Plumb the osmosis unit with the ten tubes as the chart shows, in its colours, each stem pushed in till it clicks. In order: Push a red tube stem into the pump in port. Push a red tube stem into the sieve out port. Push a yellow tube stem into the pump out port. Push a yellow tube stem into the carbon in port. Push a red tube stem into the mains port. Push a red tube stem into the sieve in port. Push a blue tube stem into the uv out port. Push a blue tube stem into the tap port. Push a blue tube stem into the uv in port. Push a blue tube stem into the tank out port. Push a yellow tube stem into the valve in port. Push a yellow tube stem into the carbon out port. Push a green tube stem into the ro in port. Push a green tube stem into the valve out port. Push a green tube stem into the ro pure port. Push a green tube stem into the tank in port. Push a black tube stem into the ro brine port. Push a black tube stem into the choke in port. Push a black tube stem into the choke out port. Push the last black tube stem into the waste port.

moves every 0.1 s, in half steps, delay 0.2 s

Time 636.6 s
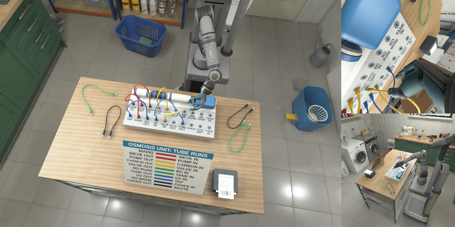C563 R529763398412546489537555425017t512518605i513560606m505537562e547683486

R443554503
R457540496501496502500
R474522497
hold
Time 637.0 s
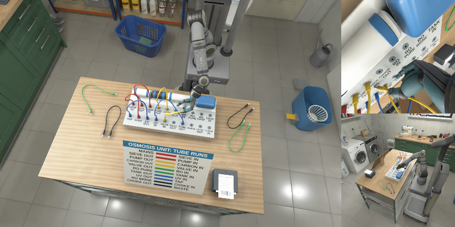C563 R518774399410539482540562433017t512518605i513560606m505537562e538687482

hold
hold
R476506489509512496500
R452516480519522493500
R438522476519520491500
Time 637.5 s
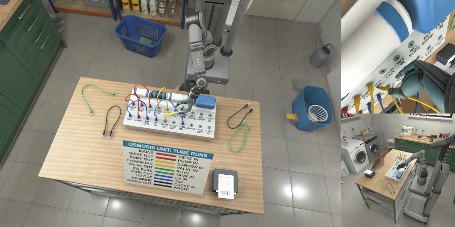C563 R517775399410539482540562433017t512518605i513560606m505537562e536688481

R442522484
R457512490502502499500
R469506491
R480500490
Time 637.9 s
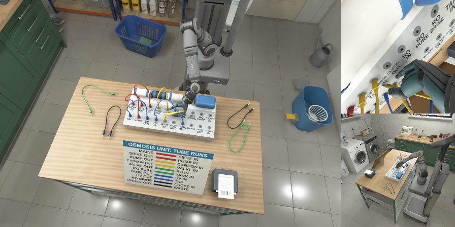C563 R507779396410544495536567435017t512518605i513560606m505537562e529694476

R486498490
hold
R497498495
hold
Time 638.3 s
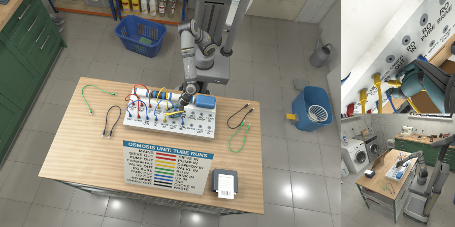C563 R503779395410544495536567435017t512518605i513560606m505537562e528695476

hold
hold
R498498499t500504500i500496500
Rt500507500i500494500
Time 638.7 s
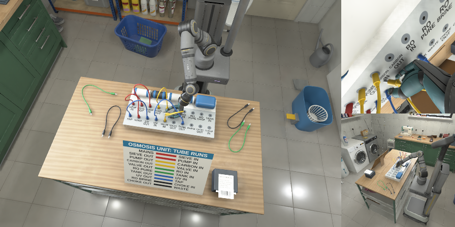C563 R503779394410544495536567435017t512518605i513560606m505537562e528695476

Ri500493500
R498500499t500505500i500493500
Rt501505500i501493500
Rt500505500i501493500
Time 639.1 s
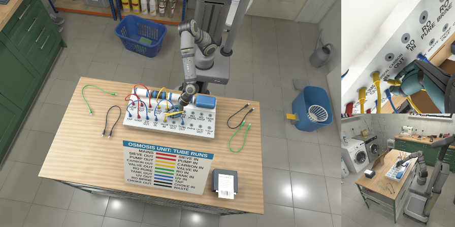C563 R503779394410544495536567435007t512525605i513553606m505537562e528695476

Rt500502500
Rt501511497i502488496m500500499
Rt502520493i504479491m500500497
Rt503527489i505474487
